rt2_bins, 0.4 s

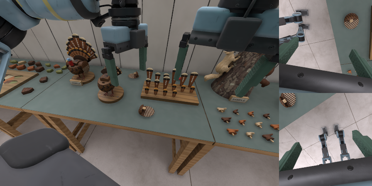R 432 0 351, 0 0 -100, 0 -100 0, 110. L 434 194 316, -6 -6 -100, 98 -19 -5, 110. Base. Head 28 41. Camera 201 39 481, 66 35 -66, 47 -88 0

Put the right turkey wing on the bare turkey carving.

0 128 128 128 128 128 128 0 130 132 131 134 123 130 0 128 128 128 128 128
